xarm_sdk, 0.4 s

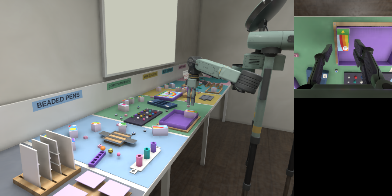R 485 176 113, 0 0 -100, 0 100 0, 54. Base. Camera 147 1387 460, 47 -85 -26, -87 -48 1
arm.set_servo_cartesian([485.0, 175.7, 113.5, 179.9, 0.0, -179.9])
arm.set_gripper_position(386)
base.move(0.0, 0.0, 0.0)

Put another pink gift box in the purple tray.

arm.set_servo_cartesian([485.3, 175.9, 112.8, 179.9, 0.0, -179.9])
base.move(1.0, -4.1, 0.2)
